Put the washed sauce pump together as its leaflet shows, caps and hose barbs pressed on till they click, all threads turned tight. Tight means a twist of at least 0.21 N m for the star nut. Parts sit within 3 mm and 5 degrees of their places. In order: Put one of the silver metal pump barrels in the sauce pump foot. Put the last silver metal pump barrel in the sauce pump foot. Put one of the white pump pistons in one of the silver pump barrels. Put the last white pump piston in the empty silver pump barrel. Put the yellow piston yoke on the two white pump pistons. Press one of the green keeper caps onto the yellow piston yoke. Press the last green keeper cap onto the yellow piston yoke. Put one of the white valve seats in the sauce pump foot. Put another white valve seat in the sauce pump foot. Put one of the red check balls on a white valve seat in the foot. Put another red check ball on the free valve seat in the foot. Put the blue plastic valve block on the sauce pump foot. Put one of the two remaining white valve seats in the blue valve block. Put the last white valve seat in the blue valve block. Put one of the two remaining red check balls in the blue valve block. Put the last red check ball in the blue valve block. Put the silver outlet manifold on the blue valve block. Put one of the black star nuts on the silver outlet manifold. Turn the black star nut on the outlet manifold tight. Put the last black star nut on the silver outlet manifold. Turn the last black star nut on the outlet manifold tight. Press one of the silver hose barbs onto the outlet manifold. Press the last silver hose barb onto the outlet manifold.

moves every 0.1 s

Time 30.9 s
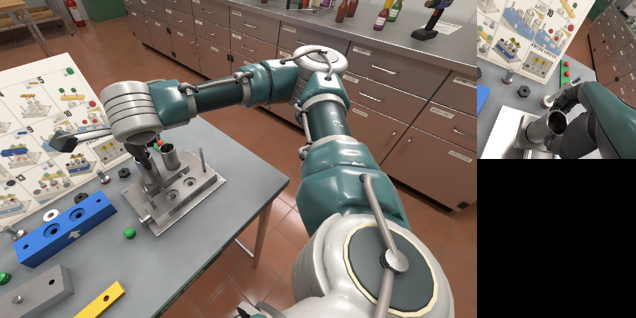C549 R443597338498600500448499586031t513524624i523571625m506570625r490543556l478542551e535552349 E453549

R500501498
R500502498
R500502499
R500503499t506537485i498479493
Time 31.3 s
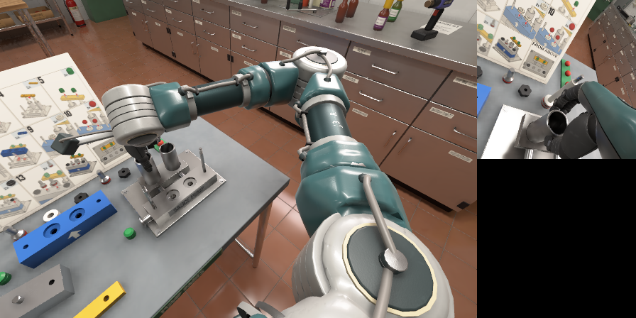C549 R443598338498600500448499586031t513524624i523571625m506570625r490543556l478542551e535552349 E453549

R500503499
R500503498
R500503498
R500504498
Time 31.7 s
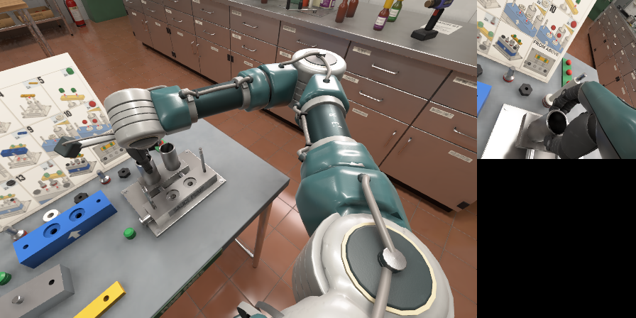C549 R443600338498600500448499586031t514524624i524570625m506570625r490543556l478542551e535553349 E453549

R500504499
R501504499
R501503499
hold
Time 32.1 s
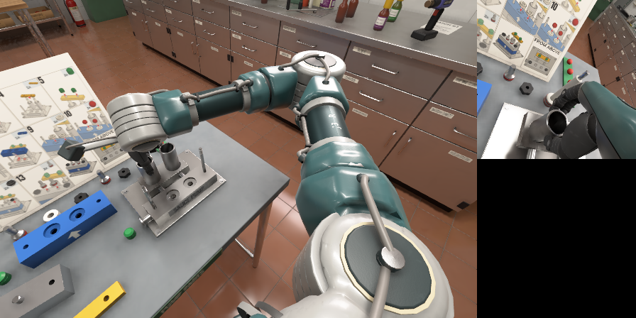C549 R443602338498600500448499585031t514524624i524570625m506570625r490543556l478542551e535554349 E453549

hold
R500499499
Rt506537485
hold
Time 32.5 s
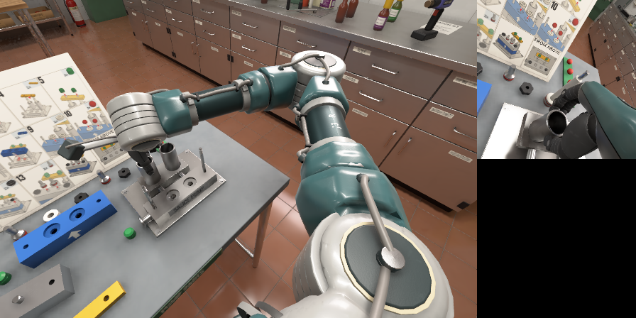C549 R443602338498600500448499586031t514524624i524570625m506570625r490543556l478542551e535554349 E453549

hold
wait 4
Rt504527491i498485496m500488496
Rt501508498i499495499m500496499
Rt500499500i500501500m500501500
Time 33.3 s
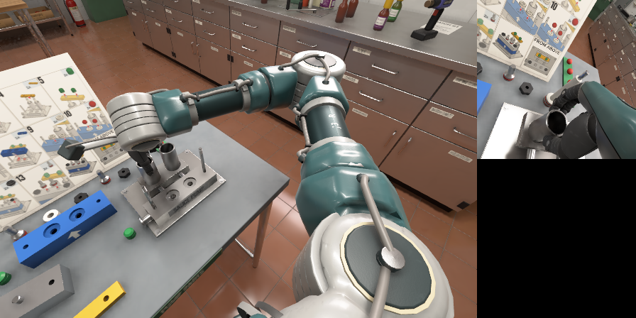C549 R443602338498600500448499586033t515523624i524571625m506570625r490543556l478542551e535554349 E453549

Rt500499500i500501500m500501500
Rt500499500i500502500m500502500
Rt500499500i500502500m500502500
Rt500493500i500506500m500506500r500499502l500499501
Rt500492500i499507500m500508500l500499504
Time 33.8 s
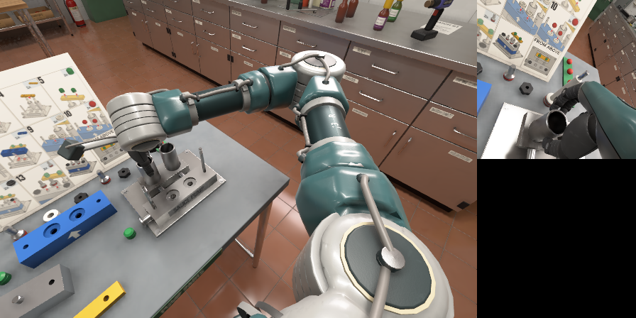C549 R443601338498600500448499586040t514519624i525575625m506574625r490543557l478541551e535554349 E453549

Rt500494500i499504500m500505500r500498506l500499503
Rt500498500r500499504l501499505
R500498499l500500503
R500492498t501501500r500500502l500500503
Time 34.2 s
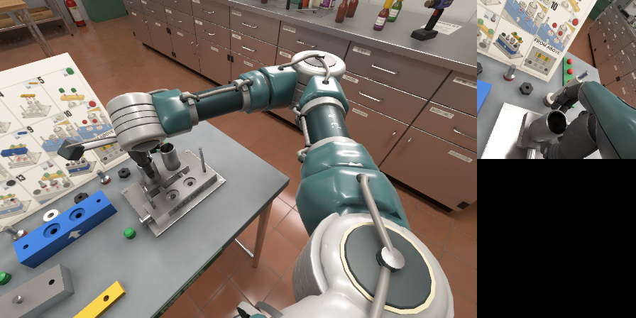C549 R443601338498600500448499586050t514514624i524579625m506579625r490541562l478540556e535554349 E453549

R500483498r500500502
R500470497r500500502l500500502
R499460499t500503500i500497500m500497500r500499503l501499502
R496455505t500509500i500491500m500491500
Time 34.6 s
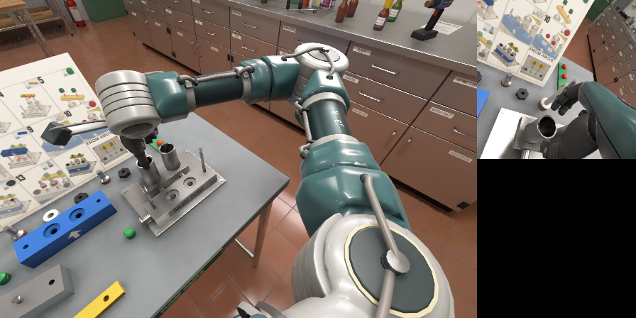C549 R443593338498600500448499586049t515515624i524579625m506579625r490541564l478540558e534550349 E453549

R492458514500499499500t500505500i500498500m500498500
R485472526t501517497i499492499m500493498r500501498l500500498e494489500
R480488534t500502500i500496500m500497500r500500501l500500501e491494500
R480499533t500502500m500496500r500500501l500500501e489498500
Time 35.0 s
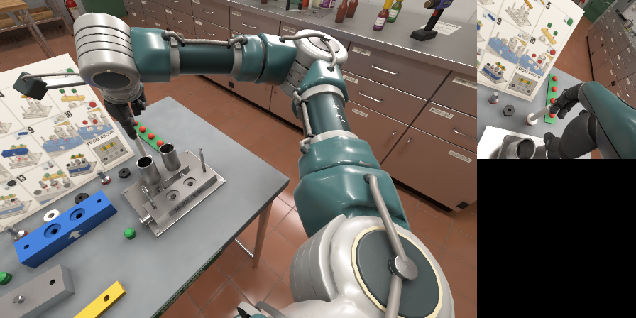C549 R438580348499600500448500585027t516528623i523570625m506571624r490540565l479539558e531545349 E453548

R484500526500500500500t500501500i500498500r500500501l500500501
R489499518t501517496i499491498m500492498r500500498l500500498
R493499511t500502500i500497500m500498500r499500500l500500499
R497500505t500508498i500495499m500495499r500500498l501500498
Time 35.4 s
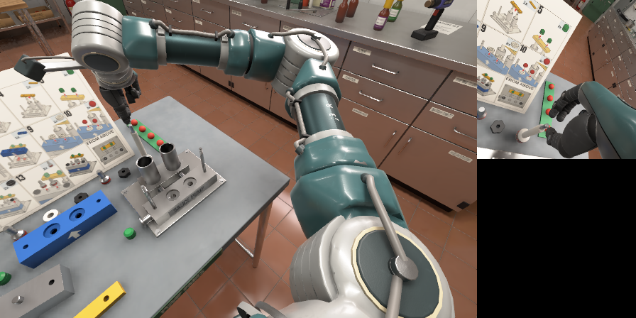C549 R433579356500600500448500585016t516534622i523564624m506566624r490540565l478539559e528545349 E453549

R499500501t499489502i501505501m500504501r500500501l501500501
Rm500503501
hold
Rt500498501i500501500
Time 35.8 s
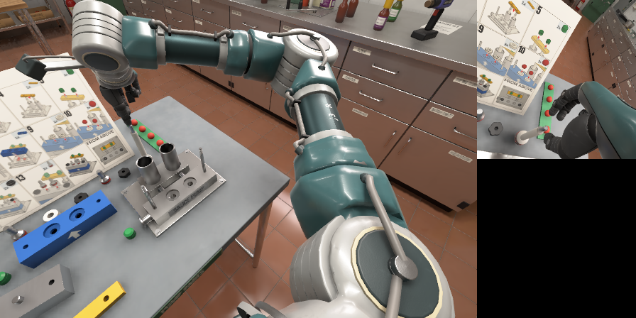C549 R433579358500600500448500585028t515526624i524568625m506569625r490540566l479539559e528545349 E453549

R501503500t500503500i500499500m500499500
R502509502t501508499i500496499m500497499r500500498l500500499
R502516503t500502500i500499500m500499500r500501500l499500500
R501519501t500498500r500500501l500500501
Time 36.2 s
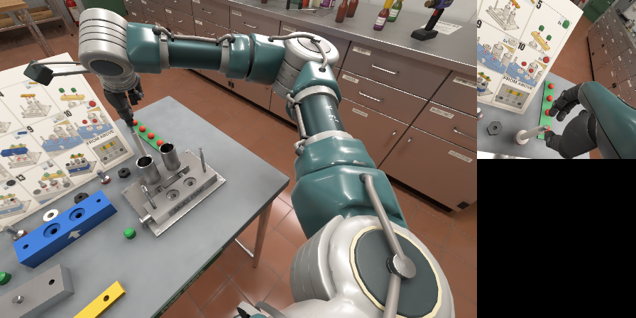C549 R433583359500600500448500585021t515530623i524566625m506567625r490540565l479539559e529547349 E453549

R501520499t500496501l500500501
R500520498
R500518498
R500514499
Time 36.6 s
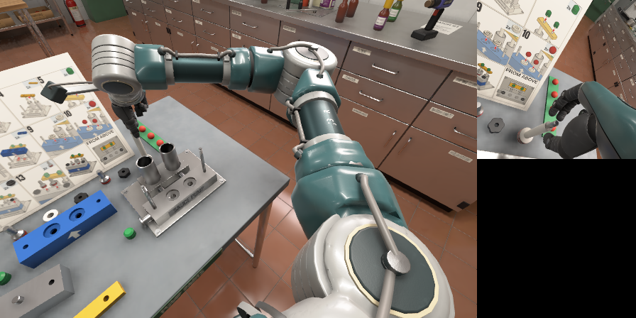C549 R433591359500600500448500585026t515526624i524567625m506567625r490540566l479539560e530551349 E453549

R500509499
hold
hold
Rt500501500
Rt500506500i500496500m500496500
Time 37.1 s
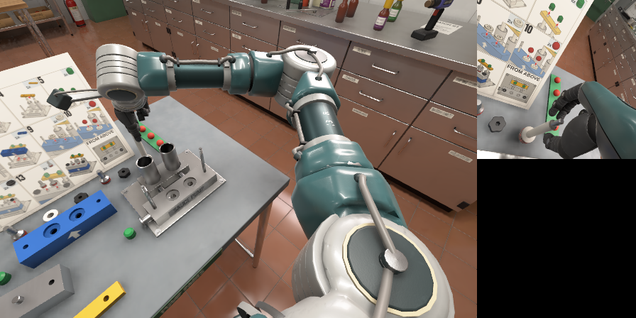C549 R433593359499600500448500585025t515526624i524567625m506567625r490540566l479539560e530552349 E453549

hold
Rt500505500i500495500m500495500
Rt500505500i500495500m500495500
Ri500495500m500495500
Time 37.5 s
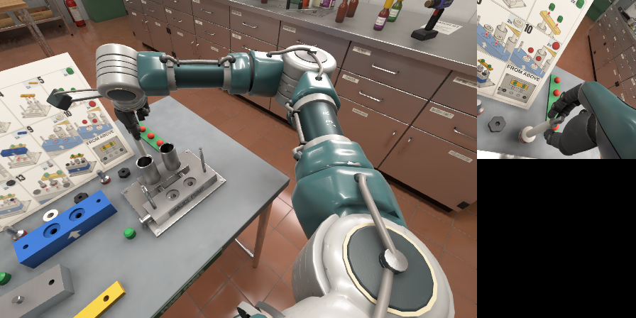C549 R433593359499600500448500585014t515533625i524561625m506562625r490540566l479539560e530552349 E453549

Rt500504500i500495500m500495500
Rt499500500i499500500m500495500
Rm500495500
Rt500500499i500501499m500495500
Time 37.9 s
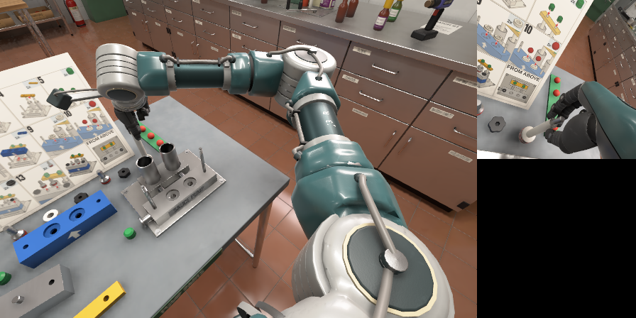C549 R433593359499600500448500585010t515533625i524560626m506556625r490540566l479539560e530552349 E453549

Rm500495500
Rt501506498i500497499m500499499r500500499
Rt501510498i499495499m500499498r500500497l500500498
Rt501508498l501500497
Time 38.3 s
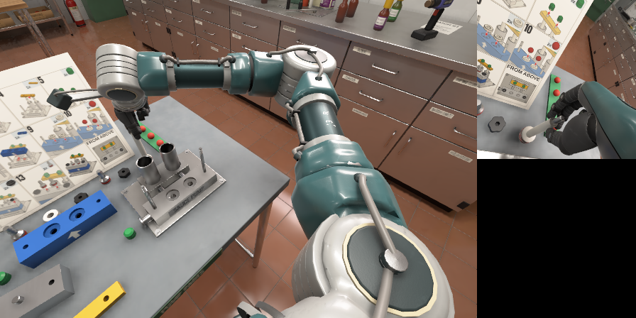C549 R433593359499600500448500585007t515534624i524560625m506552625r490540566l478539560e530552349 E453549

Rt501507498i499495499r500500497
R500493498i499494498r500500497l501501497
R500484498r500500497
R500470498r500500497l500500498e497485499
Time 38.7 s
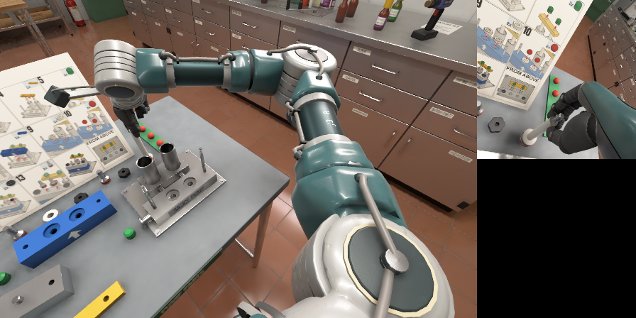C549 R433591359499600500448500585005t515536624i524560625m506552624r490540561l479540555e530551349 E453549

R501458498r500500497l500500498
R505449496t501507498i499494498l500500498
R511446494t501508498i499493498m500499500r500501498l500501498
R522453491500500499500t502510498r500501498l500501498
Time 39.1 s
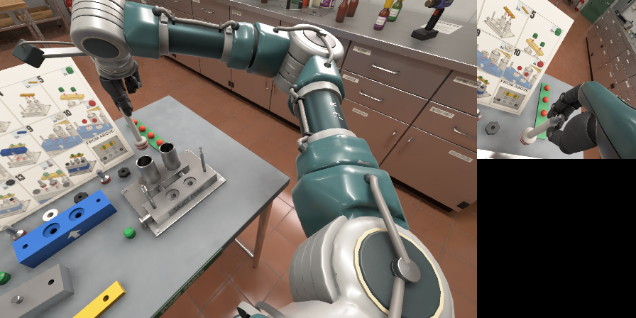C549 R434575358499600500448500585005t514536624i524560625m506552624r490540559l479540553e530543348 E453549

R534466487t502510497m500498499
R539481485i498492497r499501499l500501499
R537493486t502510497i498490497l500501499e534501496
R528501489e528500495
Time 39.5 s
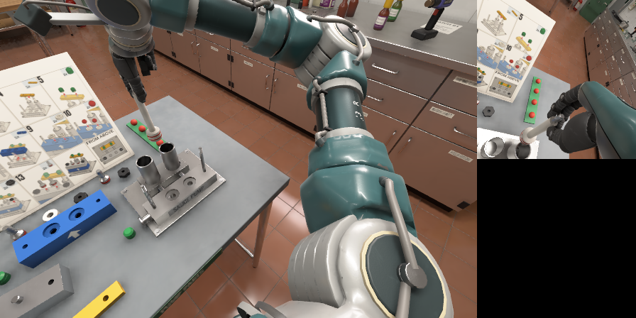C549 R447563354500600500448500586004t514537624i524561625m507551623r490541557l478541552e540541347 E453549

R519505492m499499500r500501499e521502496
R510504495
hold
hold
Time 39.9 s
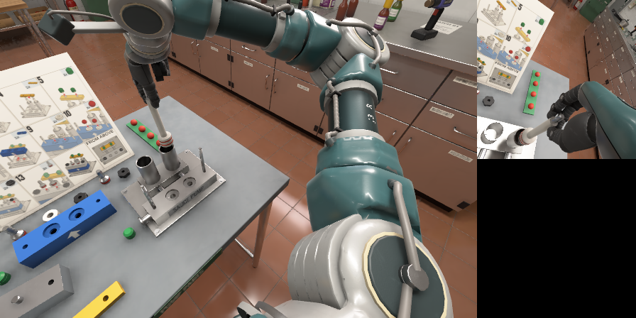C549 R454565352500600500448500586003t513537624i524560626m506551624r490542556l478542551e546541346 E453549

hold
R500500498t504506498i498492497m501502501r500501500
R500500498501500501500
R501501497
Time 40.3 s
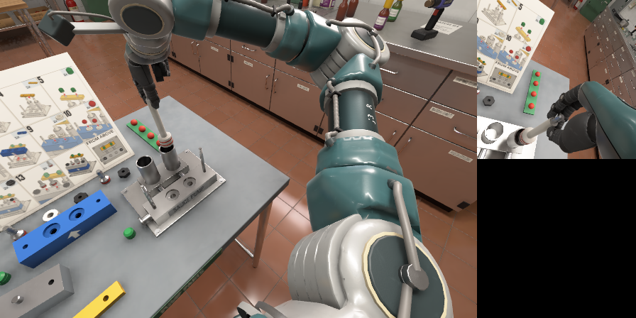C549 R454565351500600500448500585004t514537624i524560625m506552624r490543556l478542551e546541346 E453549

R501501497502500502500
R501501497
R501501496501500502500
R500501496501500502500
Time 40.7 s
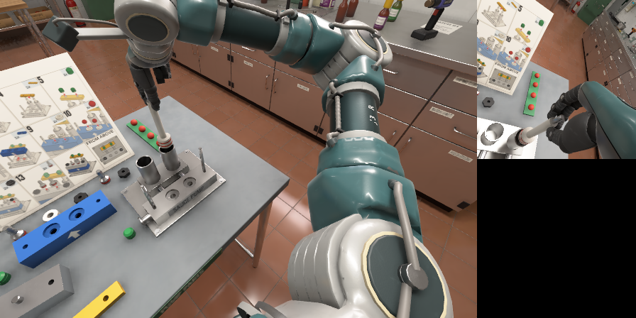C549 R455565351498600502448497585005t514536624i524560625m506552624r490543556l478542551e547542346 E453549

R500502496502500502500
hold
R501501497501500501500
R501501497501500502500
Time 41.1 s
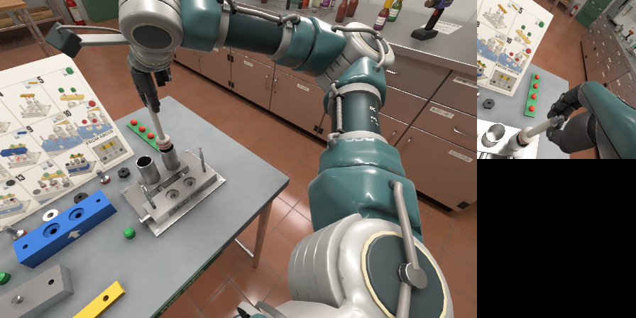C549 R455566350495600504448495585005t514536624i524560625m506552624r490543556l478542551e548543345 E453549

R501502497
R500502498
R500502498
R500502498
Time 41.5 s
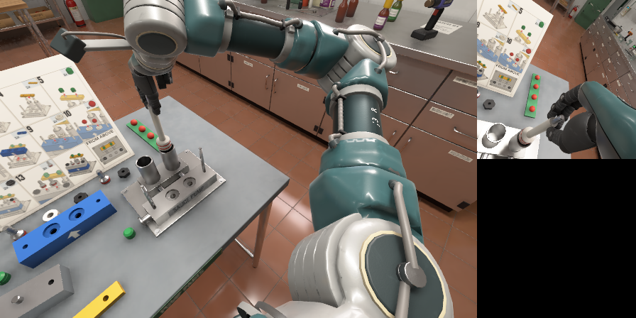C549 R455567350494600504448493585005t514536624i524560625m506552624r490543556l478542551e549543345 E453549

R500502498
R500502499
R500503499
R500504499
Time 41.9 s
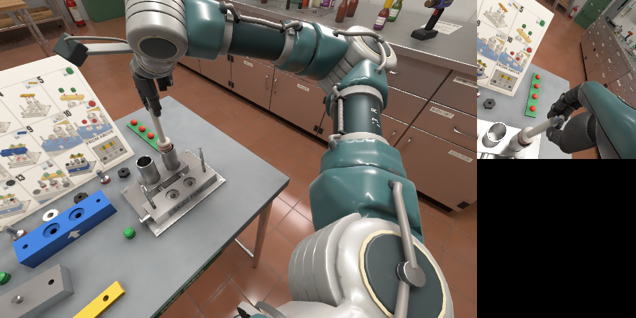C549 R455569350494600504448493585005t514536624i524560625m506552624r490543556l478542551e549544345 E453549

R500504498
R500504498
R500504498
R500503499
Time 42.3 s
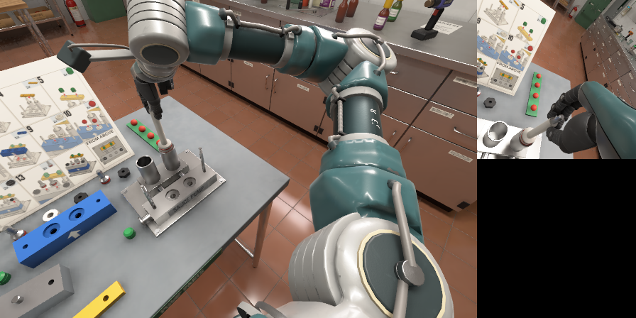C549 R455570350494600504448493585005t514536624i524560625m506552624r490543556l478542551e550545345 E453549

hold
hold
R500501498
R500506498
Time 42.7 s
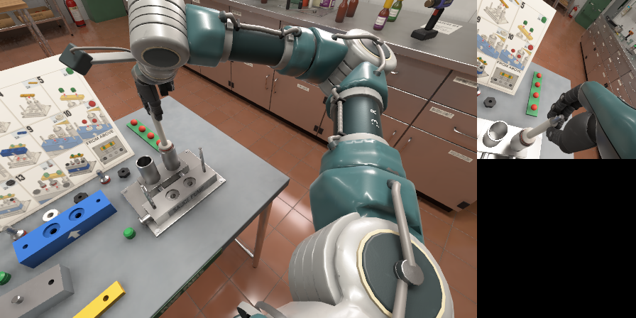C549 R455572350494600504448493585005t514536624i524560625m506552624r490543556l478542551e550545345 E453549

R500513498
R500519499
R500522499
R500523499
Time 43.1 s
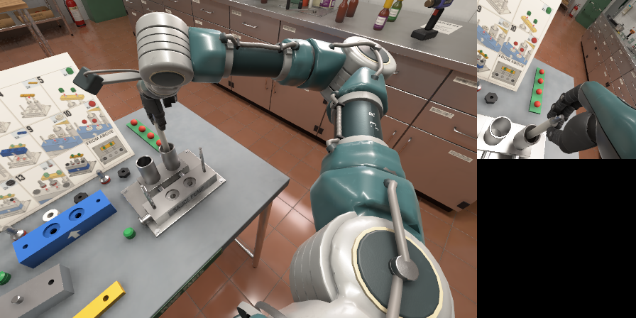C549 R455579350494600504448494585005t514536624i524560625m506552624r490543556l478542551e551548345 E453549

R500523498
R500520498t504508498i499493498
R500516499
R500512499
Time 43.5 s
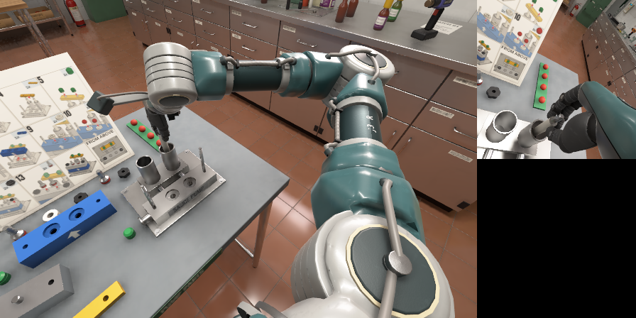C549 R455587350494600504448493585005t515537624i524560626m506552624r490543556l478542551e552551345 E453549

R500509499t502506498i499494498
Rt500502499i499498499
Rt499499500i499500500
R500499498t500499500i500501500m500501500
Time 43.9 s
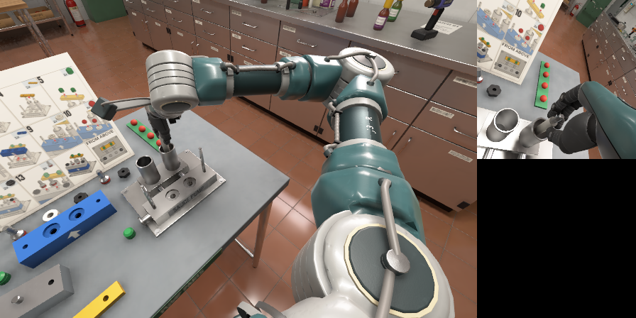C549 R455589350494600504448494585007t515535624i524562626m506553624r490543556l478542551e552551345 E453549

Rt500498500i500502500m500503500
Rt500497500i500502500m500504500
Rt500494500i500505500m500508500r500499501l500499501
Rt500494500m500511500r500498504l500500503
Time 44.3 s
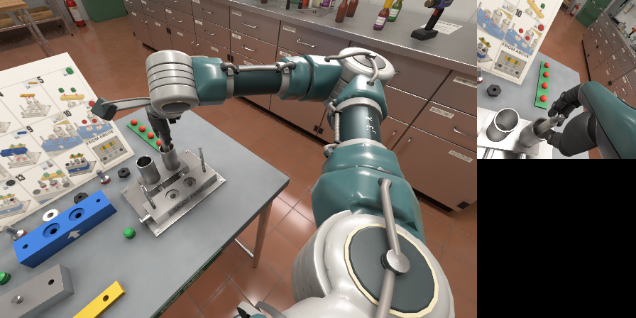C549 R455589350494600504448493585016t515531624i524565626m506559624r490542557l478541552e552551345 E453549

Ri500502500m500509501l500499503
Rr500499507l501498506
R500498499l501499503
R500491498r500500504l500500503
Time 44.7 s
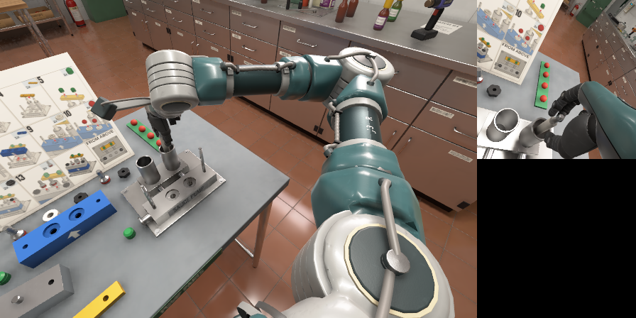C549 R455589350494600504448494585023t515528624i524566626m506566625r490541563l479540557e552551345 E453549

R500481498t500497500i500502499m500502500r500500502l500500502
R499469494m500503500r500500502l500499503e496486500
R496464488500499500500i500502500
R490472473500496499500
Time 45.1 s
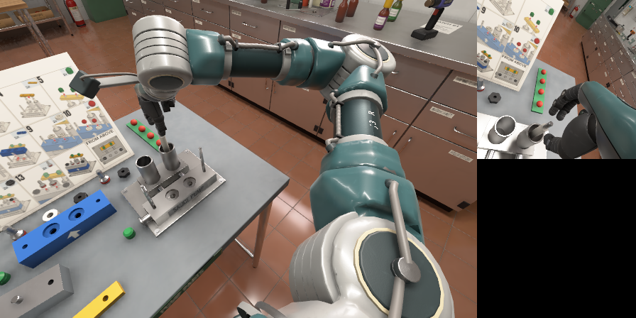C549 R454577347494600504447493585028t514525624i524569625m507569625r490541566l478539560e550547345 E453549

R484487458500494498500
R481497449500493499500
R481501447500492499500
R481502447499492499500
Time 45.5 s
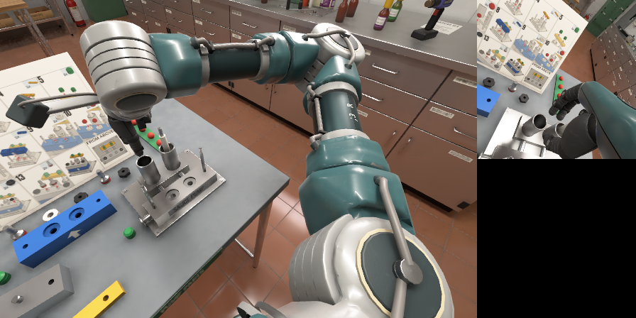C549 R447576328495600504439494579028t514525624i524569626m507569625r490541566l478539560e537543348 E453549

R481502447499492499500e458491502
R480502447499493499500e455489500
R481502447500493499500e451489496
R481502447500493499500e449490493
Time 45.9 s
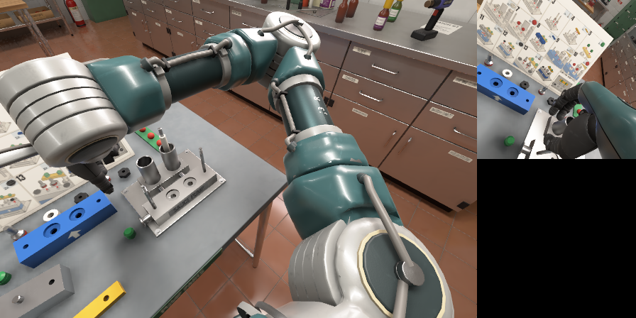C549 R439577307496600503431495572028t514525624i524569626m507569625r490541566l478539560e518539348 E453549

R481502447499492499500
R481502447499492498500
R481502447499492498500e449490481
R480501447499492499500e454479476
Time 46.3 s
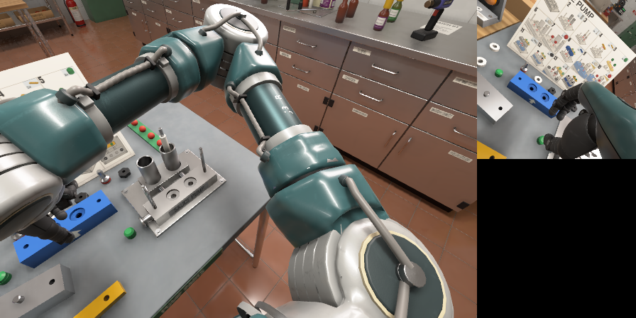C549 R432578289498600502424497565028t514525624i524569626m507569625r490541566l478539560e496535342 E453549

R481501447499492500500e457479473
R481501447500493500500e456485471
R481502448499493499500e456493468
R482502450499493499500
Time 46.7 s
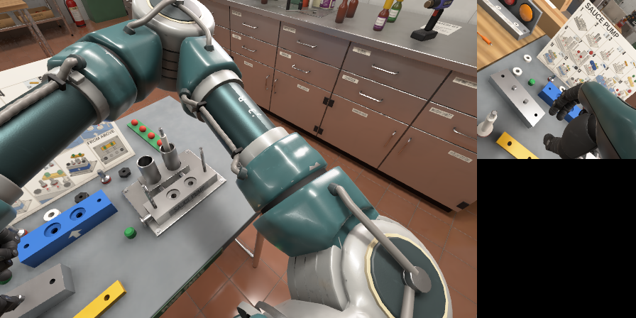C549 R423579266499600501417499556028t514525624i524569626m507569625r490541566l478539560e478528330 E453549

R484502453499493499500
R486502459500494499500
R488501467500495500500
R492500476499497500500
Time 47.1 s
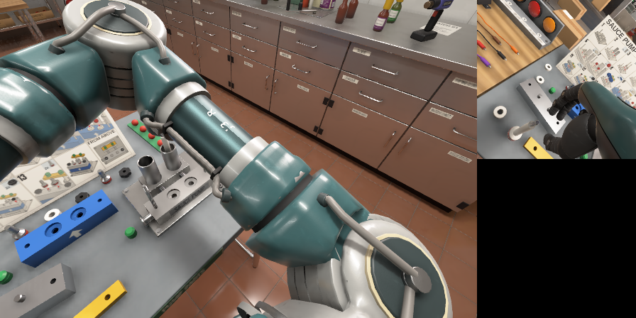C549 R418580251500600501413499550028t514525624i524569626m507569625r490541566l478539560e466528319 E453549

R495500483499498500500
R498500491
hold
hold
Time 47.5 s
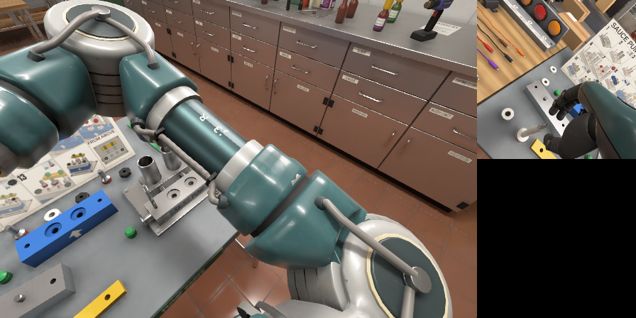C549 R417580248500600500413500549028t514525624i524569626m507569625r490541566l478539560e463528315 E453549

hold
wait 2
R501501499
hold
hold
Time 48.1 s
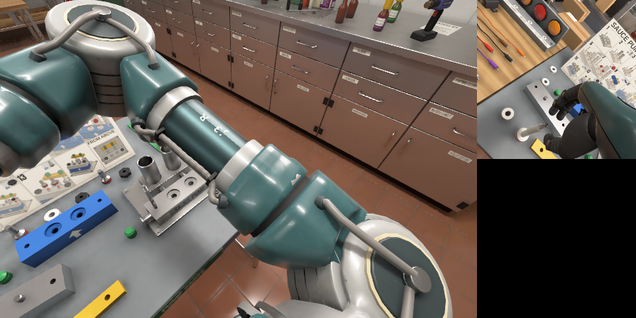C549 R417580248500600500413500549028t514525624i524569626m507569625r490541566l478539560e463528316 E453549

hold
R498505502t501503500i500498500m500498500l501500499
R496512504t501507499i499496499m500496499r500500498l501500498
R496518503t500501500i500499500m500499500r500499500l501500500
R498520501l500500501
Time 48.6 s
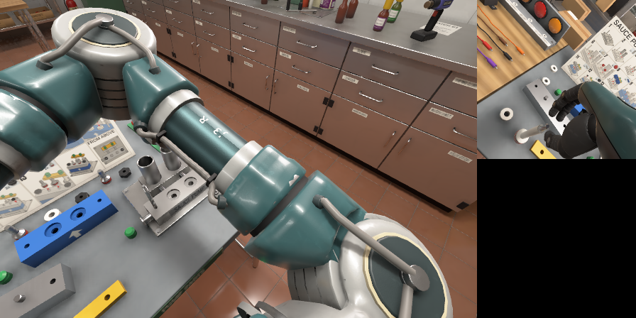C549 R416584249500600500413500549021t515530624i523566625m507566625r490540565l479539559e463530317 E453549

R500520499r500500501l500500501
R501520499
R501517499
R501513499
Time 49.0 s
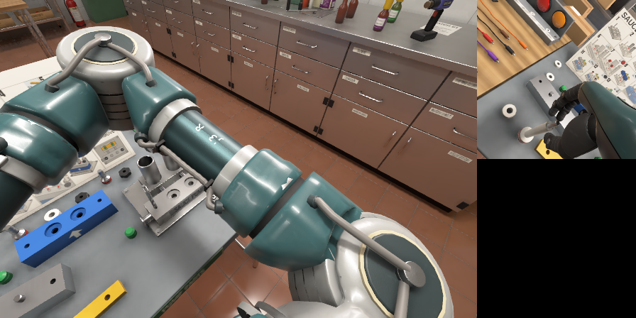C549 R416592249500600500413500549025t515527624i524567626m507567625r490540566l479539560e461535317 E453549

R500507499
hold
hold
Rt500502500i500497500m500497500
